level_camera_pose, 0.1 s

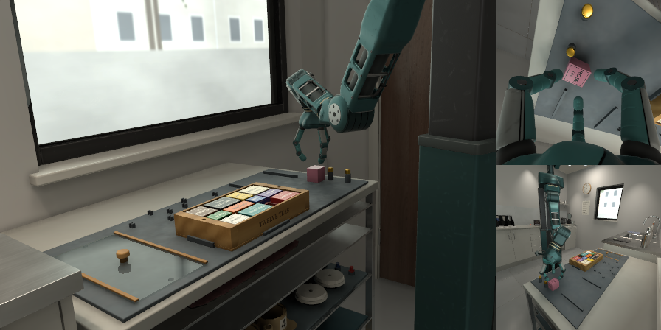R 196 293 1335, -1 100 -1, -69 -1 -72, 57, tips 0 -37 153, 32 18 153, -32 19 153. Base. Camera 381, -1 22 97, 100 6 0
R549573584499600499431499428057t500500500i500500500m500500500 B500500500

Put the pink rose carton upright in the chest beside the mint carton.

R549573584500600500430500428057
